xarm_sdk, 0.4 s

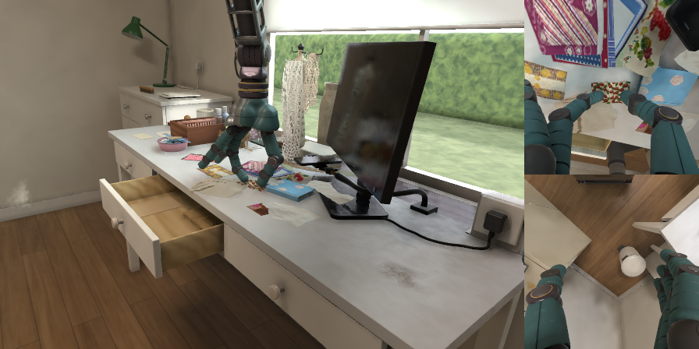R 750 66 984, 0 0 -100, 0 100 0, 202, tips 0 -119 232, 37 116 235, 0 116 235, -37 116 235. L 336 866 778, 1 -2 -100, 91 -42 2, 36, tips 0 34 231, 37 -164 207, 0 -30 233, -37 -164 207. Camera 505 -129 1145, -13 93 -34, 99 15 3
right.set_servo_cartesian([749.9, 66.0, 983.6, -179.9, -0.1, -180.0])
right.set_gripper_position(850)
right.move_thumb(0.0, -119.0, 232.1)
right.move_index(36.8, 116.3, 234.7)
right.move_middle(0.0, 116.3, 234.7)
right.move_ring(-36.8, 116.3, 234.7)
left.set_servo_cartesian([336.4, 866.2, 778.3, 179.1, 0.5, 65.2])
left.set_gripper_position(150)
left.move_thumb(0.0, 34.2, 231.4)
left.move_index(36.8, -163.5, 207.4)
left.move_middle(0.0, -29.6, 233.4)
left.move_ring(-36.8, -163.5, 207.4)

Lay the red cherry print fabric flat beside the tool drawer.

right.set_servo_cartesian([750.0, 65.4, 983.5, -180.0, -0.1, -180.0])
left.set_servo_cartesian([336.6, 865.8, 769.6, 179.2, 0.3, 65.1])
left.set_gripper_position(52)
left.move_thumb(0.0, 23.3, 228.9)
left.move_index(36.9, -155.1, 214.4)
left.move_middle(0.0, -15.4, 229.8)
left.move_ring(-36.9, -155.1, 214.4)
